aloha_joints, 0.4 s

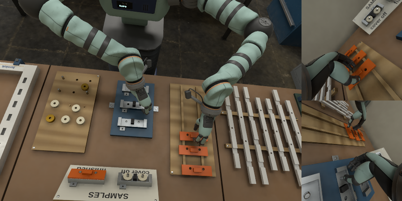R joints 118 31 -102 91 94 -53 74, 534 75 45, -8 -5 -100, 82 56 -10, 19, tips 14 24 104, 20 55 105, 6 55 105. L joints 84 72 -72 94 83 -68 72, 632 281 51, 0 -1 -100, -100 -3 0, 26, tips 12 -20 104, 20 -58 105, 5 -59 106. Torso joints 177. Camera 816 52 677, -44 8 -90, -5 99 11
[1.465, 1.249, -1.249, 1.646, 1.442, -1.183, 1.250, 0.32, 0.012, -0.020, 0.104, 0.020, -0.058, 0.105, 0.005, -0.059, 0.106, 2.057, 0.535, -1.778, 1.580, 1.640, -0.926, 1.291, 0.23, 0.014, 0.024, 0.104, 0.020, 0.055, 0.105, 0.006, 0.055, 0.105, 0.177]

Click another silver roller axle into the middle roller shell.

[1.467, 1.242, -1.249, 1.629, 1.448, -1.181, 1.238, 0.33, 0.012, -0.020, 0.105, 0.020, -0.059, 0.105, 0.005, -0.059, 0.106, 2.032, 0.522, -1.788, 1.563, 1.608, -0.908, 1.291, 0.25, 0.012, 0.023, 0.105, 0.020, 0.055, 0.105, 0.006, 0.055, 0.105, 0.176]
